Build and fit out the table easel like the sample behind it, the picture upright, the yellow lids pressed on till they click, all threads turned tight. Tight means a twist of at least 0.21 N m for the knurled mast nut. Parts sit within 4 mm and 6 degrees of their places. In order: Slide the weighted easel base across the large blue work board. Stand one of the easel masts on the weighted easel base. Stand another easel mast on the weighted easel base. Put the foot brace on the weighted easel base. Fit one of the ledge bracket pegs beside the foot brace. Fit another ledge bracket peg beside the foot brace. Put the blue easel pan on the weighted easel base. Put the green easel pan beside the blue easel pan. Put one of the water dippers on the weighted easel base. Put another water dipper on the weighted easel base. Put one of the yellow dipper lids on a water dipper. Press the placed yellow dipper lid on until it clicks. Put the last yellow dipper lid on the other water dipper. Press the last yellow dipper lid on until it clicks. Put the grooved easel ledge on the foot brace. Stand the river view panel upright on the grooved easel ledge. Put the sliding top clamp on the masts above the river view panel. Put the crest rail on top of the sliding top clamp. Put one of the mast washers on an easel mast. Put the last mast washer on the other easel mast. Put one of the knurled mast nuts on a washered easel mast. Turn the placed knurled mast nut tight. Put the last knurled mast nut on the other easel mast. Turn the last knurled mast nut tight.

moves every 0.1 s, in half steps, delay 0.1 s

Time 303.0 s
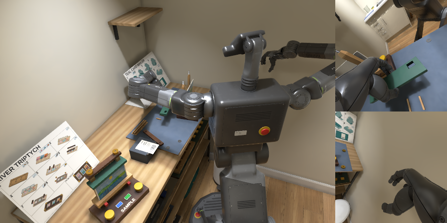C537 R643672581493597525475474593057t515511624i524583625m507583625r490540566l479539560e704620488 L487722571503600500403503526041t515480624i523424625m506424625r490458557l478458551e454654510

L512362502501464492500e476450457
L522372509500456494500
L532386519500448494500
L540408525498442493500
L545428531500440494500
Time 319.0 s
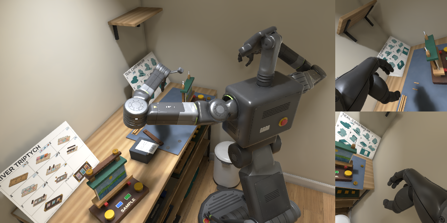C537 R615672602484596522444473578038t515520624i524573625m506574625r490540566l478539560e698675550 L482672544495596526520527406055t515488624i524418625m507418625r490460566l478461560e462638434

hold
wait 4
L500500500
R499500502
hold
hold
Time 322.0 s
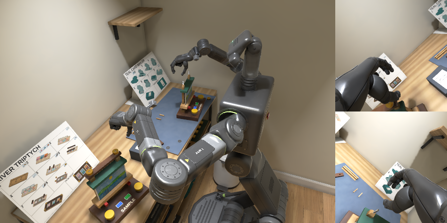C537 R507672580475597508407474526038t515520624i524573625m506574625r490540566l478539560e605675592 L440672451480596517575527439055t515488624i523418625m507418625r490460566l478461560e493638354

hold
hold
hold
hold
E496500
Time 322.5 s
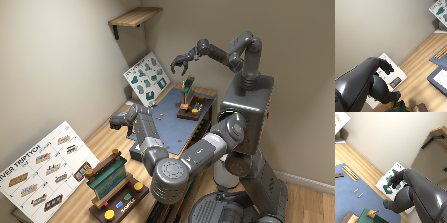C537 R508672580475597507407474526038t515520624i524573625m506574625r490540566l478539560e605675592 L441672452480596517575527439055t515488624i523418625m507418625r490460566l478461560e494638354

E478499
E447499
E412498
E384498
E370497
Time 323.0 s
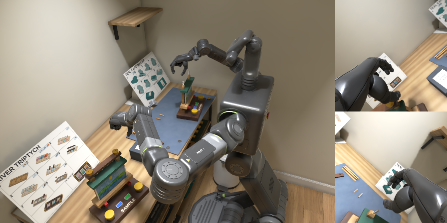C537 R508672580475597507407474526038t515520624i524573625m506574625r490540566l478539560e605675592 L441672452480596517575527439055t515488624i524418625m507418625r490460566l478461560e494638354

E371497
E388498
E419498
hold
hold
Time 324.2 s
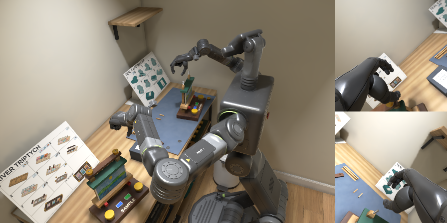C537 R507672580475597507407474526038t515520624i524573625m506574625r490540566l478539560e605675592 L441672452480596517575527439055t515488624i524418625m507418625r490460566l478461560e494638354

R456564446502472492500
R446576434503468490500
R440584424503464490500
R438586423503462490500
R440588424501462489500
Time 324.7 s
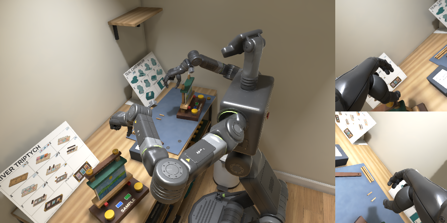C537 R495690565481598503402481500038t515520624i524573625m506574625r490540566l478539560e594684590 L440672452480596517575527439055t515488624i524418625m507418625r490460566l478461560e494638354

R441590423501462489500
R439588422502462492500
R439588422502462492500
R440590424503462490500
R440592424503462490500
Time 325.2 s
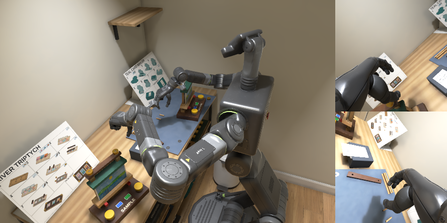C537 R480713545490600500406491467038t515520624i524573625m506574625r490540566l478539560e577694581 L440672452480596517575527439055t515488624i524418625m507418625r490460566l478461560e494638354

R442590428503464490500
R444588429502466492500
R451582437501468494500
R460572446501474494500
R472562463500482496500
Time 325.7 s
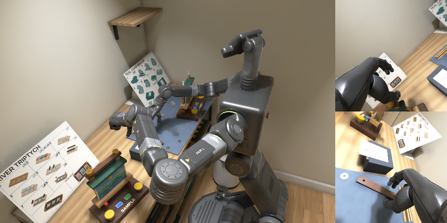C537 R466735528499600500420499440038t515520624i524573625m506574625r490540566l478539560e559700568 L440672451480596517575527439055t515488624i524418625m507418625r490460566l478461560e494638354

R484548478501490498500
R496528491500494500500
hold
hold
R504498502
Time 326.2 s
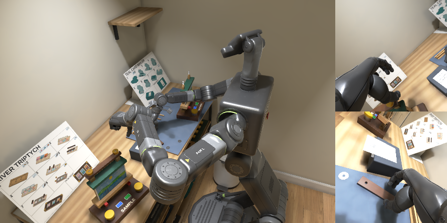C537 R462744523501600500424501435038t515520624i524573625m506574625r490540566l478539560e553702561 L440672452480596517575527439055t515488624i524418625m507418625r490460566l478461560e494638354

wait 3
R504496502
R505496503
hold
hold
R502498501
hold
R502504501
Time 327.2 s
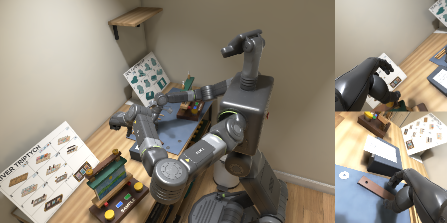C537 R463744524501600500424501435038t515520624i524573625m506574625r490540566l478539560e553702562 L440672452480596517575527439055t515488624i524418625m507418625r490460566l478461560e494638354

R504514502
R504522500
R504524500499500502500
R503520499
R502514501
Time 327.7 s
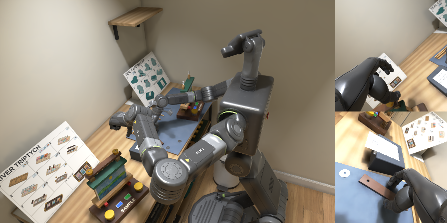C537 R463748524500600500424500435038t515520624i524573625m506574625r490540566l478539560e554704561 L440672452480596517575527439055t515488624i524418625m507418625r490460566l478461560e494638354

R502508501
hold
hold
hold
Rt500504500i500497500m500497500
Rt500509500i500492500m500492500
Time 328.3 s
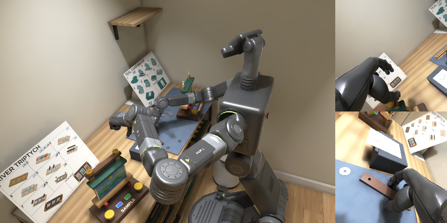C537 R463750524500600500424500435038t515520624i524573625m506574625r490540566l478539560e555705560 L440672452480596517575527439055t515488624i524418625m507418625r490460566l478461560e494638354

Rt500512500i500488500m500488500
Rt500504499i500498499m500498499r500500499
Rt501509497i499497498m500497498r500500498l501500498
Rt502517495i499494498m499494497r500500497
Rt502519494i499491498m499492497r500500497l501500497
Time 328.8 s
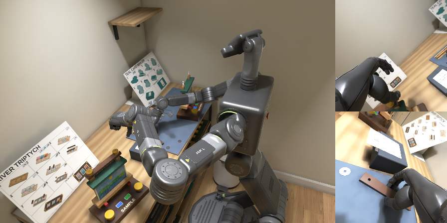C537 R463750524500600500424500435023t515528624i524567625m506567625r490540566l479539559e555705560 L440672452480596517575527439055t515488624i524418625m507418625r490460566l478461560e494638354

Rt502517495m500492497r500500497
Ri498490497m500491497r500500497l501500497
Rr500500497
Rr500500497l500500498
Rr500501497l500500498
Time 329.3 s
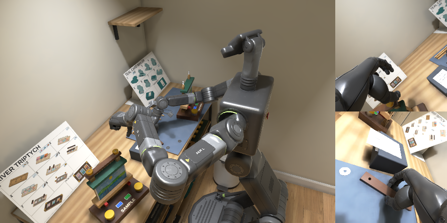C537 R463750524500600500424500435021t515530624i523566625m506566625r490540561l479539555e555705560 L440672452480596517575527439055t515488624i524418625m507418625r490460566l478461560e494638354

R504482502500502500500
R505456507t501517494r500501498l500501498
R516428522501508498500
R528412541503514495500
R540404558502522492500t501517495r499501499l500501499
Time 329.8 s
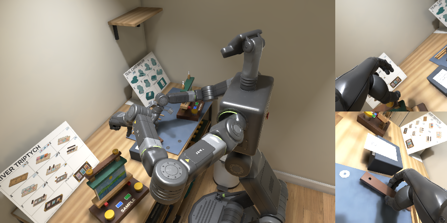C537 R464743525500600500423500437021t515530624i523566625m506566625r490541558l479540552e555702563 L440672451480596517575527439055t515488624i524418625m507418625r490460566l478461560e494638354

R546400568502526492500
R550402573500528491500
R553404576502528492500r500501499l500501500
R554406579503530490500
R556410580503530490500
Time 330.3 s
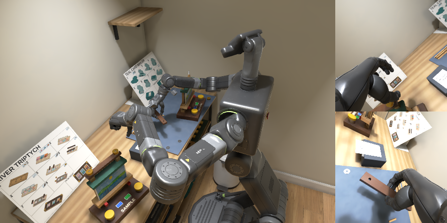C537 R475719542507600501411506455021t514530624i523566625m506566625r490542556l478541551e563693576 L440672452480596517575527439055t515488624i523418625m507418625r490460566l478461560e494638354

R557412581501530489500
R560416585501532489500
R564418586501534489500e543446540
R566422586503534490500
R568426586503534490500
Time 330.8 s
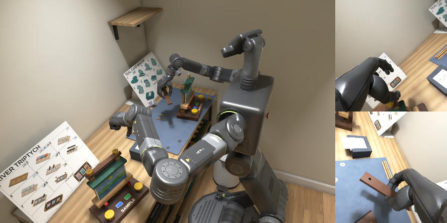C537 R490698562515599499403515481021t514530624i523566625m506566625r490542556l478542551e573682586 L440672452480596517575527439055t515488624i524418625m507418625r490460566l478461560e494638354

R570432587500536491500
R574438589500536491500
R575444590503538490500
R574454585503536490500
R566464577502532492500
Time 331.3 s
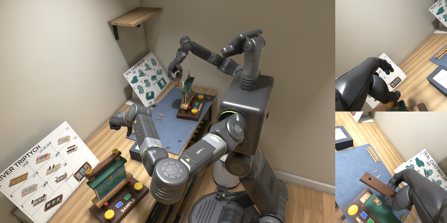C537 R508682584522597494403522512021t514530624i523566625m506566625r490542556l478542551e586671593 L440672452480596517575527439055t515488624i524418625m507418625r490460566l478461560e494638354

R552486560501524494500e554472509
R535512538502516496500e548476507
R518522518501508498500
R506516505
hold
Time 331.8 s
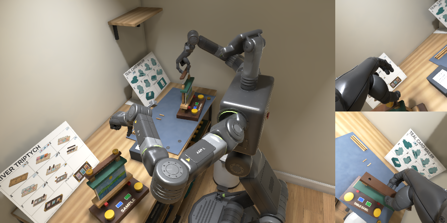C537 R520680597525596491409526531021t514530624i523566625m506566625r490542556l478542551e598665595 L441672452480596517575527439055t515488624i524418625m507418625r490460566l478461560e494638354

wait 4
R501498498
hold
R499498497
hold
R501498498
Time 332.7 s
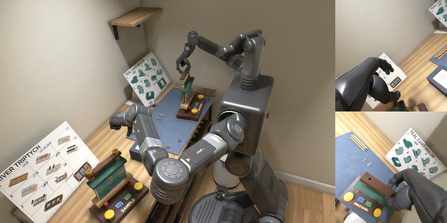C537 R520681597525596491409526531021t514530624i523566625m506566625r490542556l478542551e598665595 L441672452480596517575527439055t515488624i524418625m507418625r490460566l478461560e494638354

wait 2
R500508500
R500516500499500497500
R500518500
R501512498
R504506497
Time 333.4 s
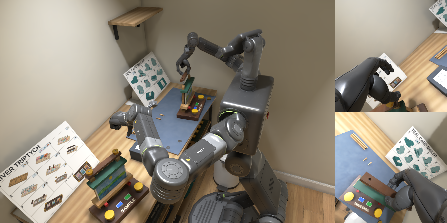C537 R519683597526596490409528530021t514530624i523566625m506566625r490542556l478542551e598666594 L441672452480596517575527439055t515488624i524418625m507418625r490460566l478461560e494638354

R506502496502500501500
R508500497504500506500t501517495i500491498r500501500
R508500497504500513500
R511500497508500524500
R511500497511500531500
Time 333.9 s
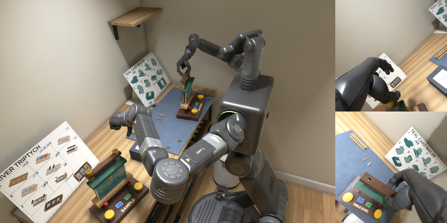C537 R520685597522597492408523531021t515530624i524566625m506566625r490543556l478542551e602666594 L440672452480596517575527439055t515488624i524418625m507418625r490460566l478461560e494638354

R511500497511500531500
R506502496508500524500
R501506498503500515500
R498512499
hold
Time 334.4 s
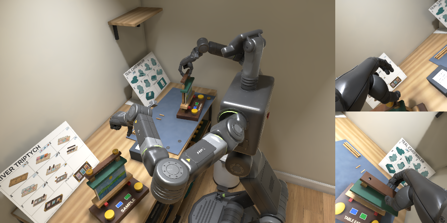C537 R521686597501600500405501532021t515530624i524566625m506566625r490543556l478542551e618663593 L441672452480596517575527439055t515488624i524418625m507418625r490460566l478461560e494638354

hold
hold
hold
R500506500
R500514500
R500518500
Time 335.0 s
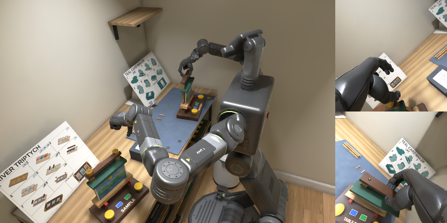C537 R521687597500600500405500532021t515530624i524566625m506566625r490543556l478542551e619663592 L441672452480596517575527439055t515488624i524418625m507418625r490460566l478461560e494638354

R500514500
R500510500
R500506500
hold
hold
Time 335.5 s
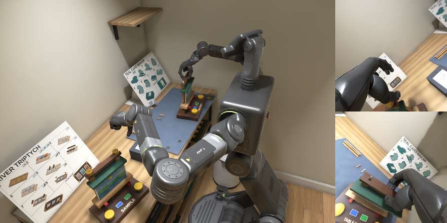C537 R521691597500600500405500532021t515530624i524566625m506566625r490543556l478542551e620663592 L441672452480596517575527439055t515488624i523418625m507418625r490460566l478461560e494638354

Rt500513496i499493498m500494498
R500498500t500504499i500498499m500498499
Rt500499500i500501500m500501500
Rt500499500i500501500m500501500
Rt500499500i500502500m500502500
Rt500498500i500502500m500502500
Rt500494500i500505500m500505500r500499501l500499501
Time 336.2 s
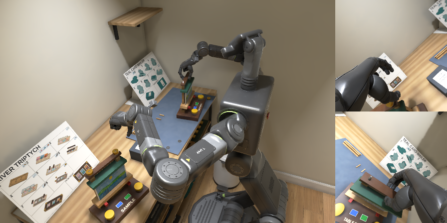C537 R521691597500600500405500532025t515528624i524568625m507568625r490543556l478542551e620663592 L441672452480596517575527439055t515488624i524418625m507418625r490460566l478461560e494638354

Rm500504500r500500503l500500503
R499498497r500499504l500499504
R499484497r500499503l501498506
R501464498i499500500r500497504
R500450500r500498504l500500502
